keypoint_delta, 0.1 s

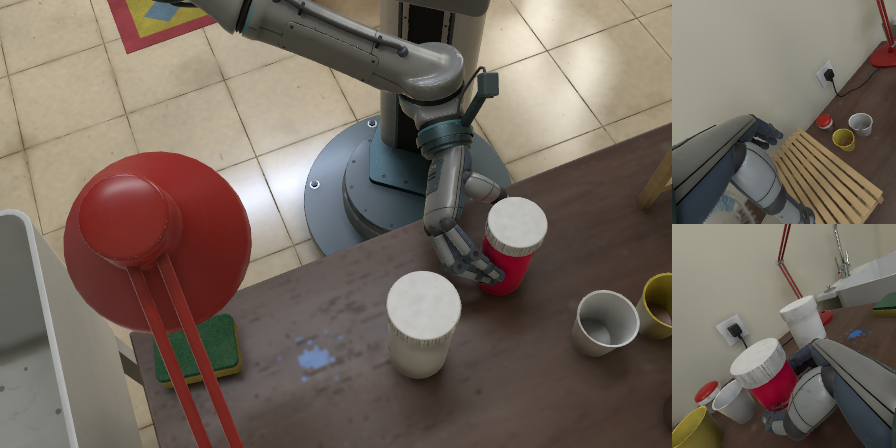R 148 710 332, 71 42 -57, -62 0 -78, 50, tips 15 12 123, 21 77 123, 4 78 123, -13 77 120, -28 70 107. L 419 478 390, 0 100 0, -13 0 99, 93, tips 15 10 122, 21 -103 119, 4 -105 123, -13 -106 119, -28 -102 98. Camera 782, -5 88 47, 100 6 0

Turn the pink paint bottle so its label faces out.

R490500487503500519535500533t500505499i500493499m500495499r500499500l500500500 L500500500
